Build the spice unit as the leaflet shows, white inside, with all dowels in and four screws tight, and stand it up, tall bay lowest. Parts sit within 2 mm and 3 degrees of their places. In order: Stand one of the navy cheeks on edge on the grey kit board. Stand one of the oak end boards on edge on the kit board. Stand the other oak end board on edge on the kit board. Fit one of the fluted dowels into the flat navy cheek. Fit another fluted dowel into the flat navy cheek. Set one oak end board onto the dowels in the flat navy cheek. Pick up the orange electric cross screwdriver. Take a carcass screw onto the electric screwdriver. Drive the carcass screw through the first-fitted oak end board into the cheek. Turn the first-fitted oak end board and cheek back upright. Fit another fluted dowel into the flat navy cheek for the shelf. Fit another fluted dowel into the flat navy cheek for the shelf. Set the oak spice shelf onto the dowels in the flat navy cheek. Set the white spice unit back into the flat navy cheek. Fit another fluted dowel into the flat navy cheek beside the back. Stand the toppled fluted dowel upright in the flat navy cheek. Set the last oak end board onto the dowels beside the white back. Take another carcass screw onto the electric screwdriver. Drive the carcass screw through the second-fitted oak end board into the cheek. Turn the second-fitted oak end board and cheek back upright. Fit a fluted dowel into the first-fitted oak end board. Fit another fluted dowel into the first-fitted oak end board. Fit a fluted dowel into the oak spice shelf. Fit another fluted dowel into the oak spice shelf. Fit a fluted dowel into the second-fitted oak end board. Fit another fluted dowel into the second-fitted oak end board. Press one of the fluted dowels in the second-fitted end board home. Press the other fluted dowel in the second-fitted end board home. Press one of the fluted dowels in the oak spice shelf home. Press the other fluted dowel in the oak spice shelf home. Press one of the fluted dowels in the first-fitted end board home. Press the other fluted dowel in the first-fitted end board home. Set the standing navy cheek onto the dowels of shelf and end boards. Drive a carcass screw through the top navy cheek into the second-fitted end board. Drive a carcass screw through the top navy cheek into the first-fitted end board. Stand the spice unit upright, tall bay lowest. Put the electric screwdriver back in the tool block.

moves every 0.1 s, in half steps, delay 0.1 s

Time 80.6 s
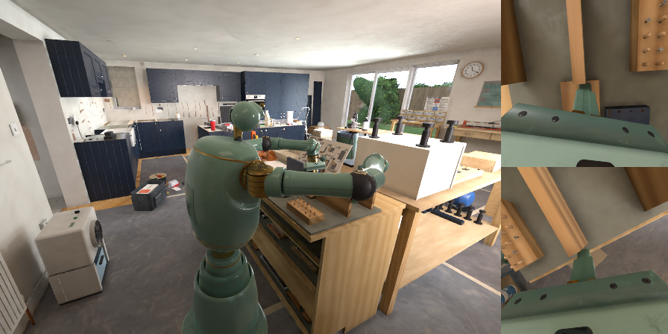C519 R623620470487595529599509514000e583566399 L595620525513595472402509484000e524571576

R503452482498506500519 L491452511500496500500
R511462463496516502500 L484456521498482502500
R516482441492528503500 L474470534498464502500
R522504419490542503500 L458488553498442504500
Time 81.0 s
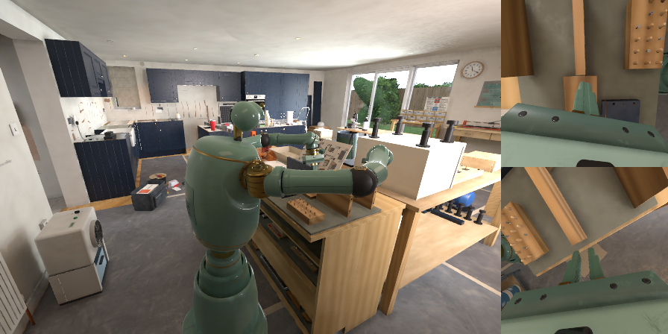C519 R624611467488595528599509510015e582562397 L593611527514595472402509481000e522566579

R527520404488552503500 L447504568498428506500
R528526394486554503500 L440512576496420506500
R528526394486554503500e479496458 L440516578496416506500
R528528394484554503500 L438516578496416506500
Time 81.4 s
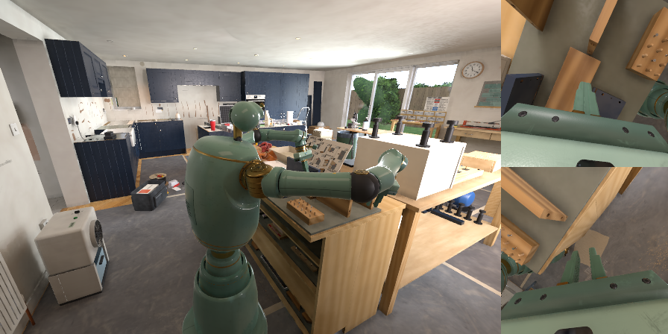C519 R630613445495597522595511471019e578562386 L582609542525595480426505433000e508561593

R528528392484556505500 L436516580496414506500
R528528392486556505500 L436516580495416508500
R528528392486556503500 L436516580497416508500
R525526396486552503500 L438516578498420506500e440478520
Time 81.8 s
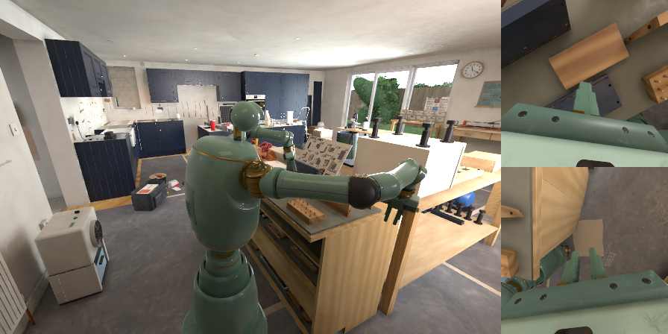C519 R636618422499599513574509433019e574562379 L569612559530595494481500402000e492557602

R523524405486548503500 L441514570498426506500
R517518429488538501500 L454512553498444506500
R513514453492524499500 L469510536500462504500
R508508478496510500500 L485506519500480502500
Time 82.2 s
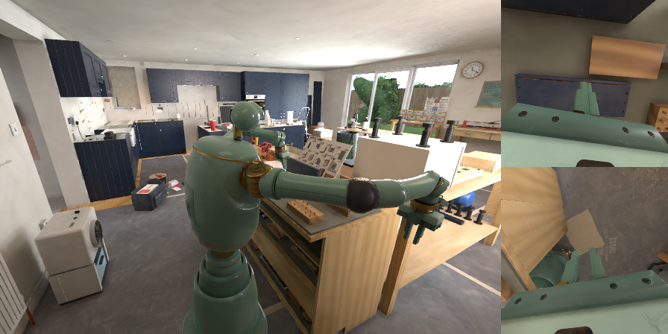C519 R641623402499600503546503411019e573564378 L557614574526596507533498406000e480554606

R500504494
R498502500
hold
hold
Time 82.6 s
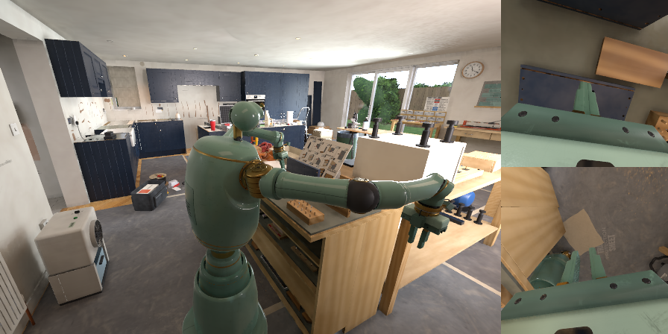C519 R641623399499600502541502409019e573564378 L555614576524597509542498409000e479553606

B499503500
B498508500
B497514500
B496521500
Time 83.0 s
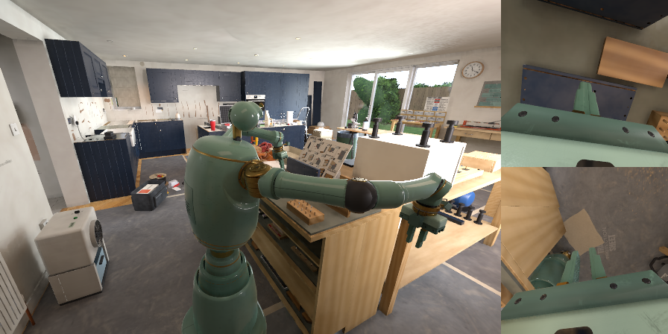C519 R640623400499600502542502409019e572564379 L553614578524597509542498409000e478553607

B495527500
B494532500
B492537500
B491542500
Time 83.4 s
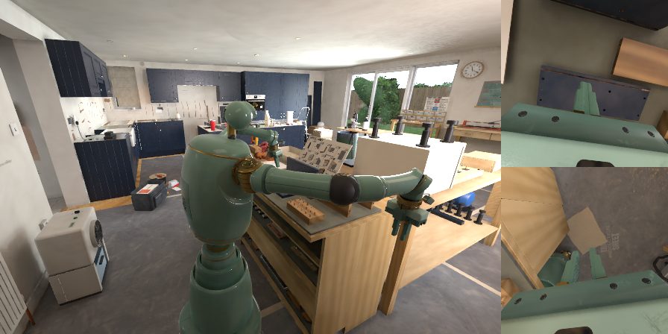C519 R633623411499600502542502409019e565564388 L546614588524597509542498409000e471553617

B491546499
B490549499
B489554500
B489556500
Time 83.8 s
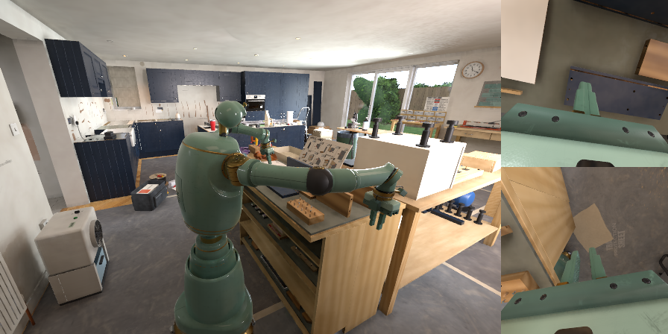C519 R620623428499600502541502409019e553564405 L534614605524597509541498409000e459553633

B488558500
B487559500
B488559500
B488560500
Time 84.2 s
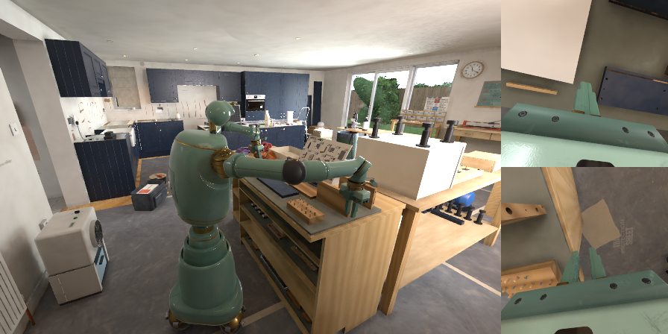C519 R605623449499600501541502409019e538564425 L518614626524597509541498409000e444553654

B487561499
B488559499
B489556500
B489554500
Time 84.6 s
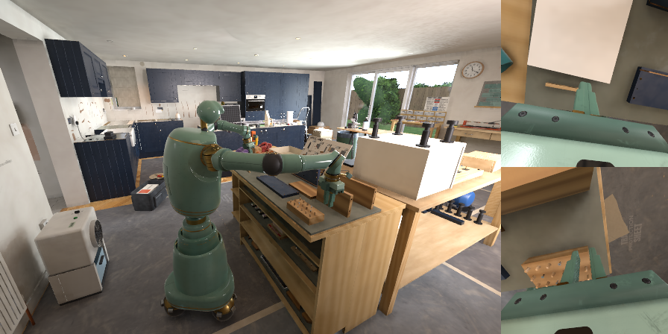C519 R589623470499600501541501409019e522564447 L503614648525597509541498409000e429553675

B489551500
B490548500
B491544500
B492538500
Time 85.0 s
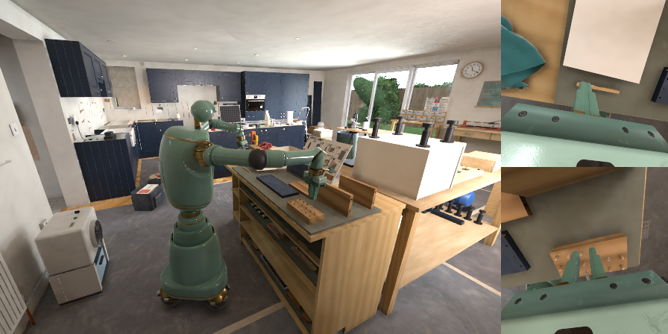C519 R576623488499600501541502409019e509564466 L490614666524597509541498409000e415553694

B493534500
B494529500
B495522500
B497517500
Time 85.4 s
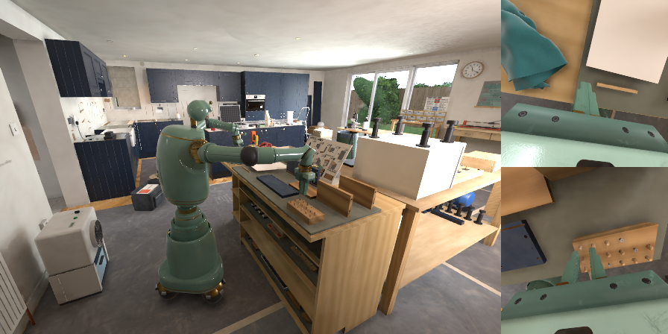C519 R568623500499600501541501409019e500564478 L481614678524597509541498409000e406553707

B498511500
hold
hold
hold
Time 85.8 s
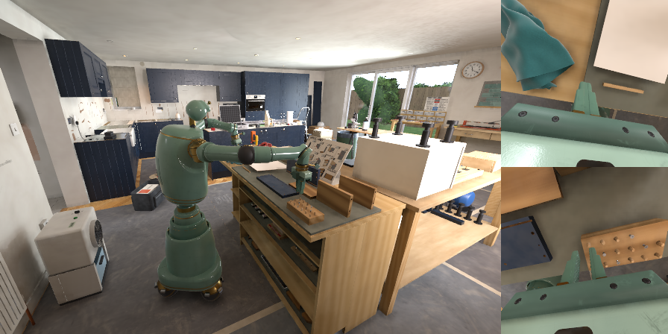C519 R565623503499600501541502409019e497564482 L479614681524597509541498409000e403553711

hold
hold
hold
hold
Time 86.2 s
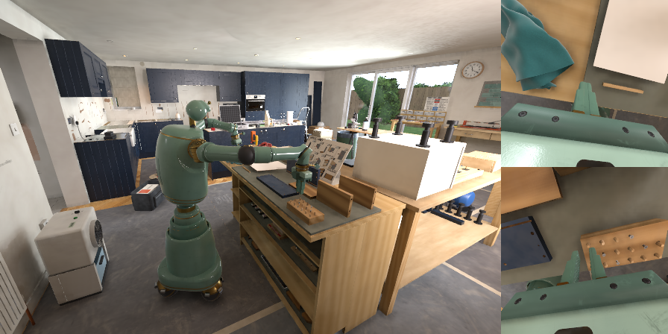C519 R565623503499600501541502409019e497564482 L479614681524597509541498409000e403553711

R500508498
R500516496 L498502500
R503526492
R505534492498500500500
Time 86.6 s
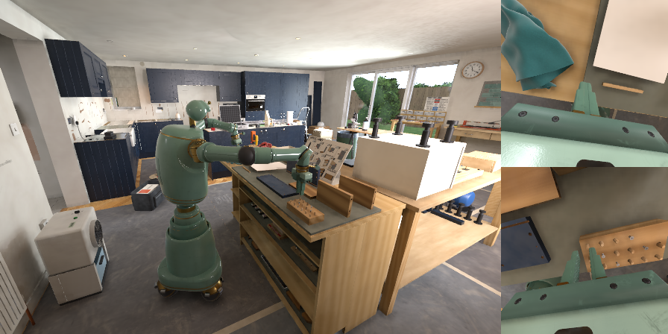C519 R566625502499600501541502409019e497565482 L479614680524597509541498409000e403553711

R504536494
R500532496
R500524498500500498500
R500516498
